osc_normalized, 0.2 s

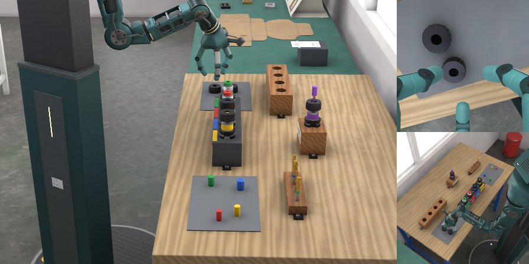R 346 -264 78, -1 -1 -100, -94 34 1, 54, tips 0 -36 152, 31 18 153, -30 18 152. Base. Camera -1470 -1361 849, 76 49 -42, 54 -84 -1

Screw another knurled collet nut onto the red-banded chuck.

[0.057, 0.043, -0.126, -0.002, 0.000, 0.101, 0.26, 0.000, 0.000, 0.000, 0.000, 0.000, 0.000, 0.000, 0.000, 0.000, 0.000, 0.000, 0.000]
